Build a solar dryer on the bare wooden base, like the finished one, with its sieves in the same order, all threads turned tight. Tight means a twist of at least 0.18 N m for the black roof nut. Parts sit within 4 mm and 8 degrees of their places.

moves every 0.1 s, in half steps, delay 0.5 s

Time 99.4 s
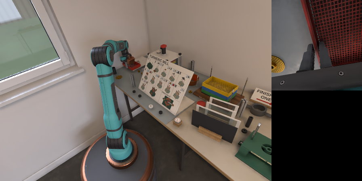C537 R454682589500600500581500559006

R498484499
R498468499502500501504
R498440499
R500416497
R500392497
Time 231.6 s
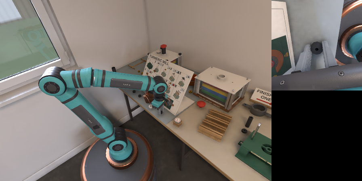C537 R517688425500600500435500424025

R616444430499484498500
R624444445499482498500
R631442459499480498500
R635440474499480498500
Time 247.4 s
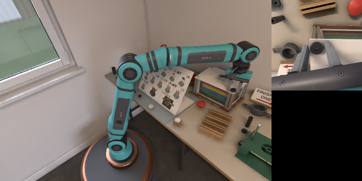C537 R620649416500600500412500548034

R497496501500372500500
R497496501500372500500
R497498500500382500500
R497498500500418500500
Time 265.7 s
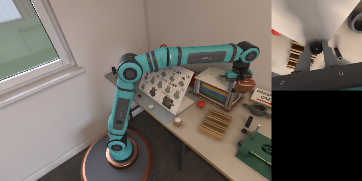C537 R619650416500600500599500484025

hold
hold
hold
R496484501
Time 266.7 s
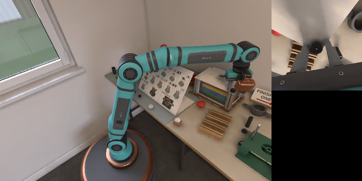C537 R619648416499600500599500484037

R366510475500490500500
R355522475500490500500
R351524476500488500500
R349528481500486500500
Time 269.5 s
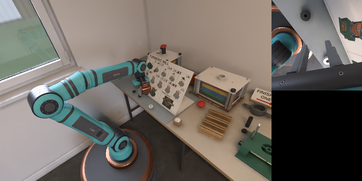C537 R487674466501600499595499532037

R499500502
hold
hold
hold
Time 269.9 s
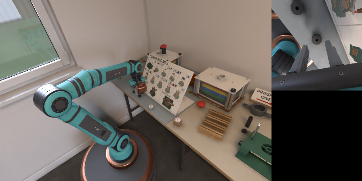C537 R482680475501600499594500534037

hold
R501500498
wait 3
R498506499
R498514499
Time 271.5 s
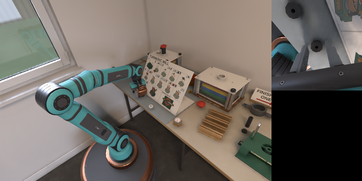C537 R482688475500600500594500533037

R498498499500500500494
hold
hold
R500498500500500500494
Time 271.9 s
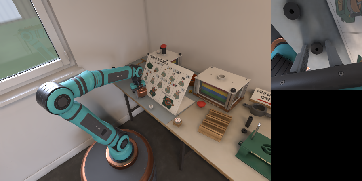C537 R482689475500600500595500533037

hold
R500498500500500500494
hold
R498498499500500500494
hold
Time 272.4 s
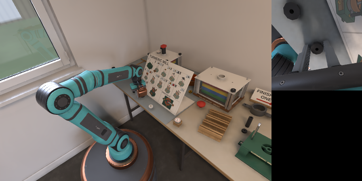C537 R482689475500600500595500533025

hold
R498486499
R498470499
R498440499
R498416499
R501392498
R503382499
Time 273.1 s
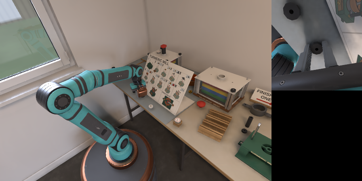C537 R482688475500600500595500533024

R508376501
R516374501
R528372503
R543372504
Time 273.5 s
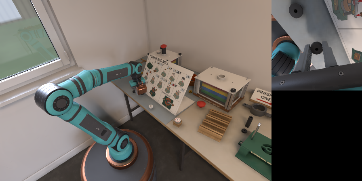C537 R482678475500600500595500533024

R563376507
R582380507
R600388509500500500500
R613398509
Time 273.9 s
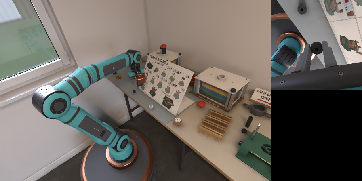C537 R484656475500600500595500533024

R623412511
R632426510
R640442510
R645458510500498500500
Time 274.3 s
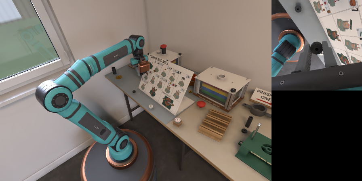C537 R495634476500600500595500533024

R649474511501490498500
R648488512501480498500
R651502512499468497500
R651512511499460497500
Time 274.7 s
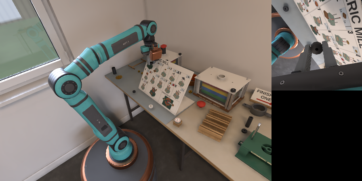C537 R517619478499600500595501533024

R652524511501452498500
R647532510501450498500
R647540509500448500500
R645546511498448499500
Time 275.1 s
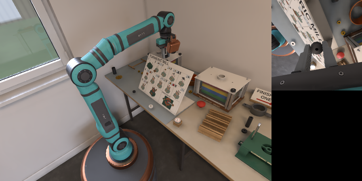C537 R543614480499600500592501540024

R644550511500448497500
R640552511500450497500
R637552510502454499500
R632554512500460500500
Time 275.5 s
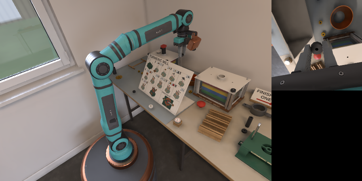C537 R569619483499600500577500564024

R619556509502472499500
R598554507501482497500
R563546504
R536534502499496498500
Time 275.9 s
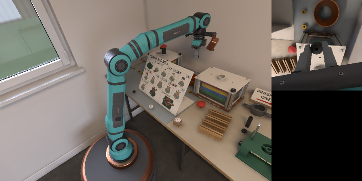C537 R594627485500600500553500585024

R512520502
R503506501
hold
hold
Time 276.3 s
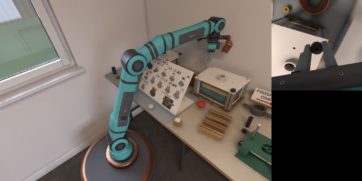C537 R615638486500600500538500592024

hold
hold
hold
hold
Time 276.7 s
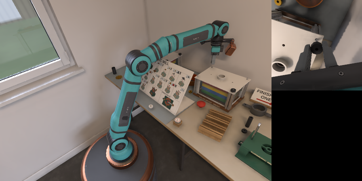C537 R618641486500600500537500593024

R496496500
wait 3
R498506501
R498514501
R498522501
R497524499
R497522499
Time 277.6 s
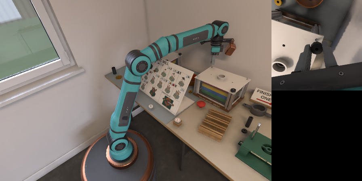C537 R618641487500600500537500593024

R497518499
R498514501
R498512501
R498508501
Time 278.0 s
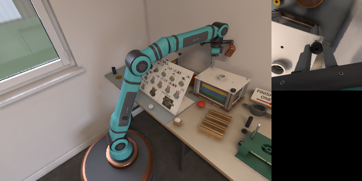C537 R618645487500600500537500593024

hold
hold
R498498501500546500500
R498498501500594500500
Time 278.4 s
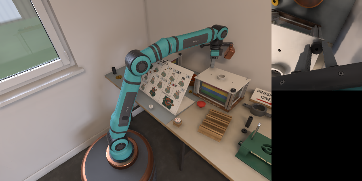C537 R618648487500600500537500593024

R498498501500630500500
R497498500500636500500
R499498499500636500500
R498498499500628500500
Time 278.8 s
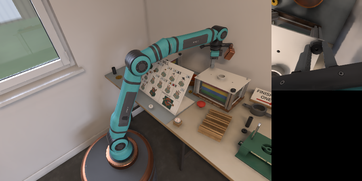C537 R618649487500600500542500591024

R498498499500590500500
R498498500500538500510
R498498500500466500500
R498498500500410500500
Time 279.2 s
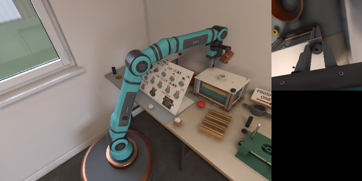C537 R618649487500600500595500532024

R496498500500374500500
R496498499500364500500
R496496499501364498500
R498496499501372498500
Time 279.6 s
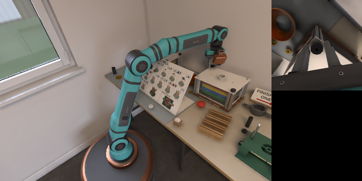C537 R618649487500600500600500500034

R497496500501410499500
R498498501500462500484
R498498501500534500500
R498496501500590500500
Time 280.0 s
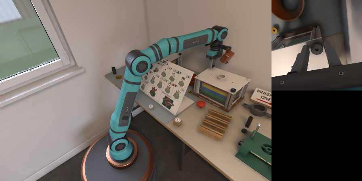C537 R618649487500600500571500571034

R497496499500626500500
R497496500500636500500
R497496500500636500500
R498496499500628500500
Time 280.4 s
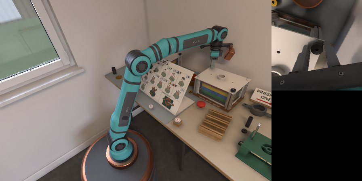C537 R618649487500600500544500590024

R498496499500590500500
R498496500500538500510
R498496500500466500500
R498498500500410500500
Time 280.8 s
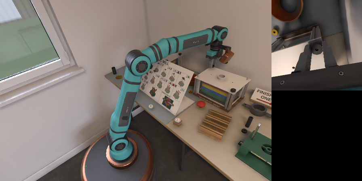C537 R618649487500600500595500533024

R498498500500376500500
R498498500500366500500
R496498499500364500500
R497498501498370499500
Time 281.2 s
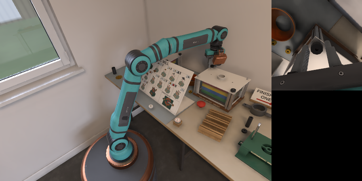C537 R618649487500600500600500500034

R497498500499408499500
R498496501500462500484
R497496499502536499500
R497498499502590499500
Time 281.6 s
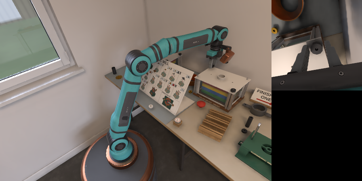C537 R618649487500600500571500570034

R497498499499626498500
R497498500500636500500
R497496500500638500500
R498496499500630500500
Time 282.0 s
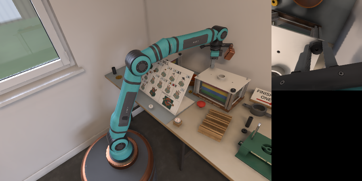C537 R618649487500600500544500590025

R498496499500590500500
R498498500500538500510
R498498500500466500509
R498498500500410500500
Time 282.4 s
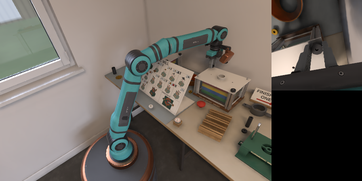C537 R618649487500600500595500533025

R498496500500374500500
R496496499500364500500
R496496499500364500500
R497498501500372500500
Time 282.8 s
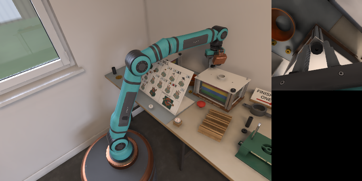C537 R618649487500600500600500500034

R497498500501410499500
R498498501502462499485
R497496499499534498500
R497496499500590500500
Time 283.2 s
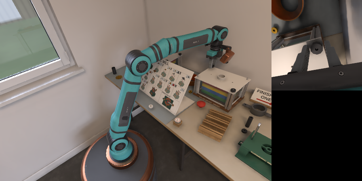C537 R618649486500600500571500571034

R497496499500626500500
R497496500500636500500
R499496499500636500494
R498496499500628500500
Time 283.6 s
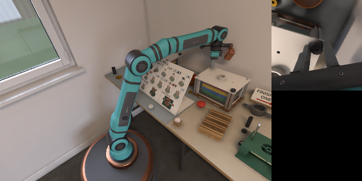C537 R618649487500600500544500590024

R498496499500590500500
R498496500498538500510
R496496500498466500500
R496498500500410500500
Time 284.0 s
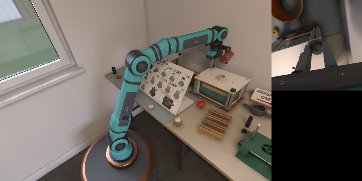C537 R618649487500600500595500533024

R498498500500376500500
R498498500500364500500
R498498499500364500500
R497498501500370500500
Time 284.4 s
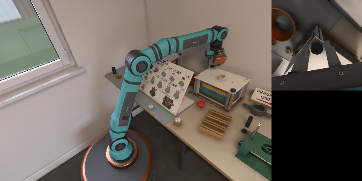C537 R618649487500600500600500500034

R499498499500410500500
R497496499500462500485
R497496499500534500500
R498496501500590500500
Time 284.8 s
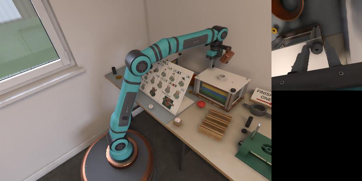C537 R618649487500600500571500571034

R497496499499626498500
R497496500499636498500
R497496500501636499493
R497496501500630500504
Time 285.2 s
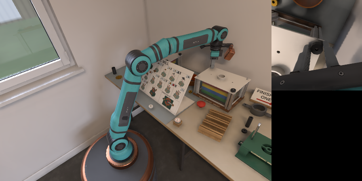C537 R618649487500600500544500590025

R498496499500590500500
R498496500500546500500
hold
hold
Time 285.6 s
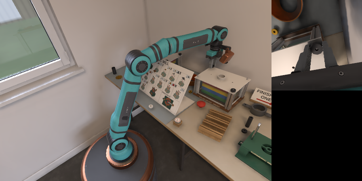C537 R618649487500600500594500533025

hold
hold
hold
R498496500500454500510
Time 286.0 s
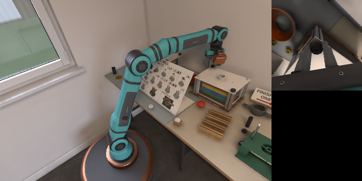C537 R618649487500600500600500493025

R498496500500408500509
R498496500500370500500
R498496500500364500500
R498496499500362500500
R497498501500370500500
R497498500500410500500
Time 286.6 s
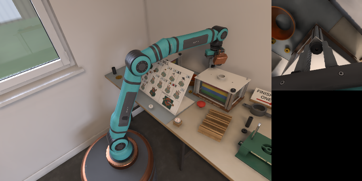C537 R618649487500600500599500516025

R497498499502462499484
R497498499502536499500
R497498499500590500500
R497498499500626500500
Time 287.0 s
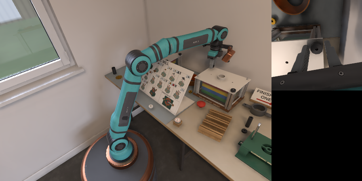C537 R618649487500600500555500583034

R497498500500636500500
R497498500500636500500
R497498501500628500500
R498498499500590500500
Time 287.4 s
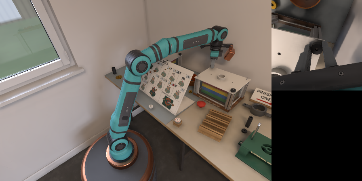C537 R618649487500600500558500582024

R498498500500538500510
R498498500500466500500
R496498500500410500500
R496496500500376500500
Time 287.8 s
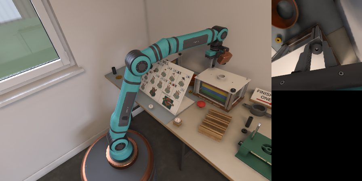C537 R618649487500600500599500513024

R496496499500364500500
R498496499500364500500
R498498499498370499500
R499498499499410499500
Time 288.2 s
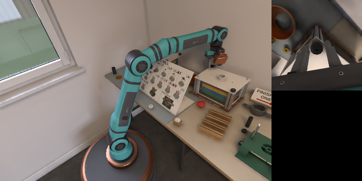C537 R618649487500600500599500516034

R497498499502462499484
R498496501502534499500
R498496501502590499500
R497496499500626500500
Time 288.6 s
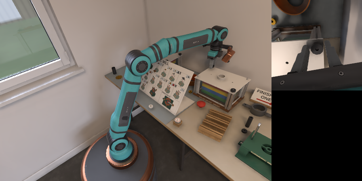C537 R618649486500600500555500583034

R497496500500636500500
R497496500500636500500
R498496499500628500500
R498496499500590500500
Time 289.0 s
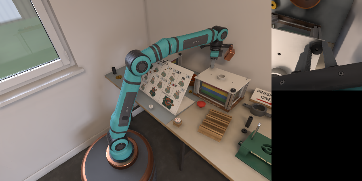C537 R618649487500600500558500582024

R498496500500538500510
R498496500498466500500
R498498500500410500500
R498498500500376500500
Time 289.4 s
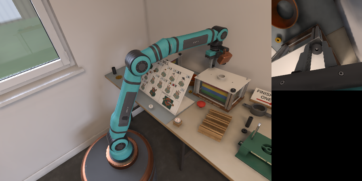C537 R618649487500600500599500513024

R498498500500366500500
R496498499500364500500
R497498501500370500500
R497498500500410500500
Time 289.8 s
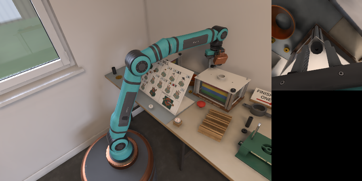C537 R618649487500600500599500516034

R498496501501462497484
R497498499499534498500
R497496499500590500500
R497496499500626500500
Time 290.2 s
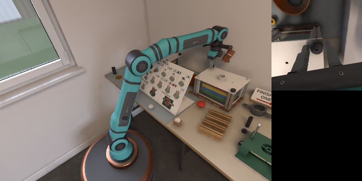C537 R618649486499600500555500583034

R497496500500636500500
R497496500500636500500
R497496501500628500500
R498496499500590500500
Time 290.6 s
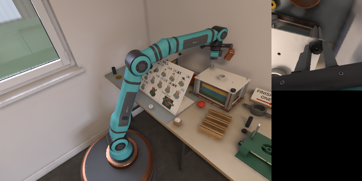C537 R618649487500600500558500582025

R498496500500538500510
R498496500500466500509
R498496500500410500500
R498498500500376500500
